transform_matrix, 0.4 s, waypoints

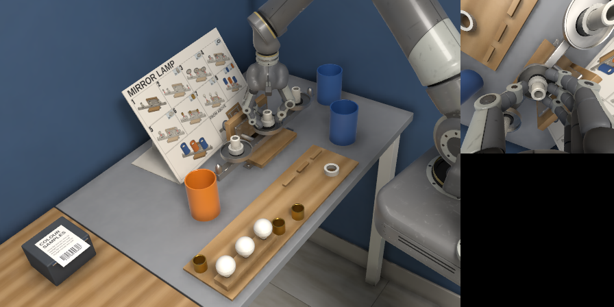R 644 -31 116, 2 3 -100, 72 69 4, 35, tips 0 -29 176, 30 23 177, 0 29 178, -30 21 177. Base. Camera -240 796 948, 62 -48 -62, -66 -74 -9
matrix: -0.689 0.725 0.023 0.644 0.725 0.688 0.029 -0.031 0.006 0.037 -0.999 0.116; gripper: 0.035; thumb: 0.000 -0.029 0.176; index: 0.030 0.023 0.177; middle: 0.000 0.029 0.178; ring: -0.030 0.021 0.177
base: 0.000 0.000 0.000

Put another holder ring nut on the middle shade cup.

matrix: 0.123 0.992 0.036 0.644 0.992 -0.123 -0.004 -0.031 0.001 0.036 -0.999 0.115; gripper: 0.020; thumb: 0.000 -0.022 0.175; middle: 0.000 0.021 0.176; ring: -0.030 0.020 0.177
